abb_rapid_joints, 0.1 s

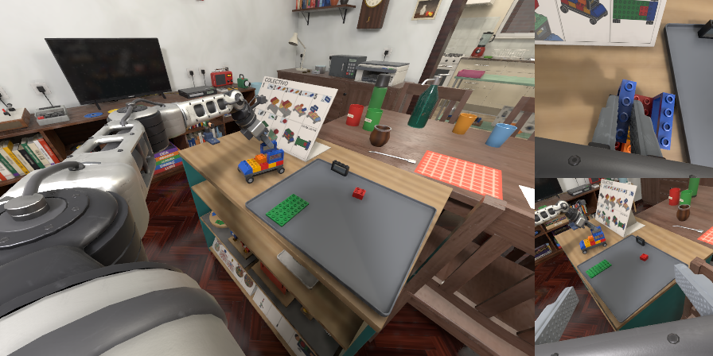R joints 67 67 -16 135 -73 66 13, 340 -135 381, 51 77 -38, 85 -53 4, 110. L joints 83 69 -84 56 -71 56 -36, 571 544 102, 58 -17 -80, -27 -96 1, 14. Torso joints 319. Base. Head 46 36. Camera 101 63 428, 56 58 -59, 72 -70 0
T_ROB_R: MoveAbsJ [66.6,67.5,-16.5,135.3,-73.1,65.7,12.8], vmax, fine, tool0;
T_ROB_R: g_MoveTo 110.0;
T_ROB_L: MoveAbsJ [82.9,69.1,-84.2,55.8,-70.6,56.3,-35.7], vmax, fine, tool0;
T_ROB_L: g_MoveTo 14.3;
Set_torso [319.3];
Set_base [0.0,0.0,0.0];
Set_head [45.9,36.0];

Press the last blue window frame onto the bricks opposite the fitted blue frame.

T_ROB_L: MoveAbsJ [82.4,69.1,-84.3,56.4,-70.6,55.6,-35.5], vmax, fine, tool0;
T_ROB_L: g_MoveTo 0.3;
